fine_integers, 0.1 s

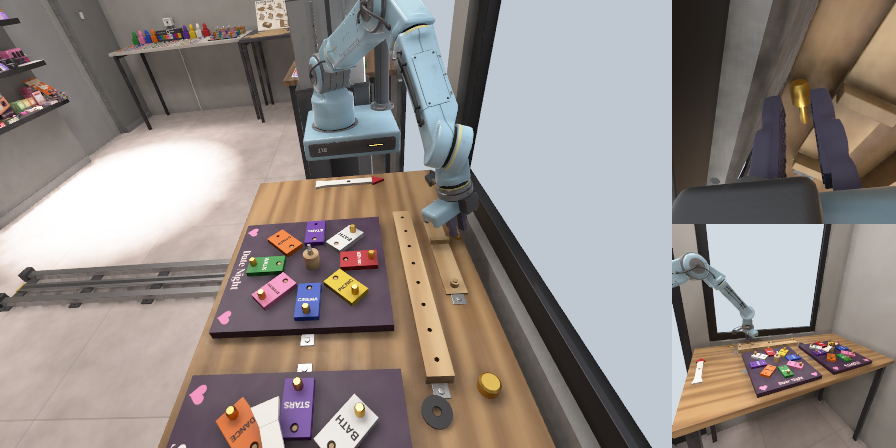R 639 268 13, 5 25 -97, 50 -84 -19, 17. Base. Camera 1169 35 471, -78 -6 -62, 1 99 -10
63914,26761,1328,-28101,-7463,-1711,1692,0,0,0

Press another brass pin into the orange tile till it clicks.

63998,26710,128,-28109,-7424,-1729,1692,0,2,0
